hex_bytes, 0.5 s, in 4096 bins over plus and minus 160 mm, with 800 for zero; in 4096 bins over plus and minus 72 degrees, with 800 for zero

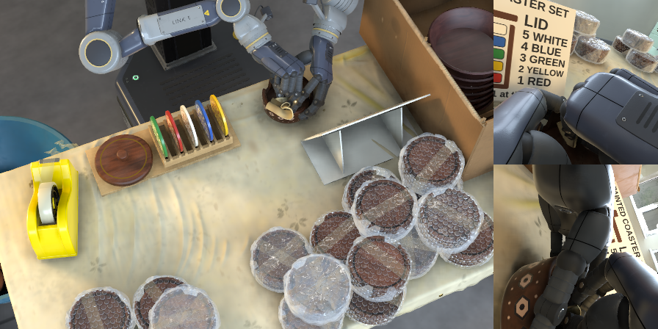R 65 1369 959, 4 83 -56, 89 -28 -36, 0, tips 18 37 124, 24 47 125, 6 43 124, -10 43 55, -22 42 51. L 64 1365 986, -75 56 -35, -42 2 91, 96, tips 19 9 124, 27 -100 126, 2 -112 124, -13 -110 120, -28 -97 106. Camera 1408, -2 86 51, 100 2 0

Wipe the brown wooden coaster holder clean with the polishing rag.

8006BE7C6AF18986B3FFF8008008008008008008008008008008008008008008007F87F38028008008001CB800800800800800800800800800800800800800800800
